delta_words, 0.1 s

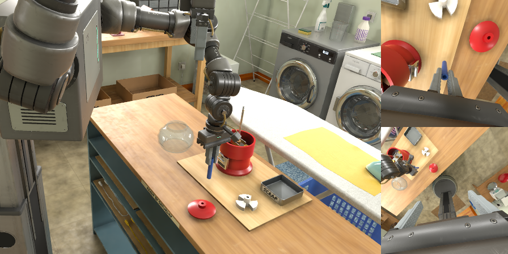R 35 248 824, 0 100 0, 7 0 -100, 110. L 133 723 1072, 0 100 0, -83 0 -56, 15. Base. Camera 828, 4 49 87, 100 -8 0

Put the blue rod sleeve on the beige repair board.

L down 2 close 4 B500500500
